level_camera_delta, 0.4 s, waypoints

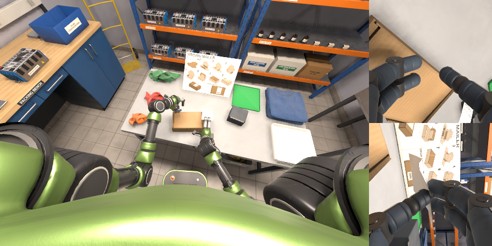R 148 716 386, 15 7 99, 1 -100 7, 0, tips 0 -7 144, 12 5 146, -12 4 146. L -26 723 490, 35 88 31, 66 -47 59, 20, tips 0 19 145, 12 -18 146, -12 -18 147. Base. Camera 868, 0 89 45, 100 0 0

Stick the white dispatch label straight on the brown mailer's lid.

R396517505501482500501t500514493i500487494m500488495 L500500500500500500499t500499500i500500500m500500500 B500500500
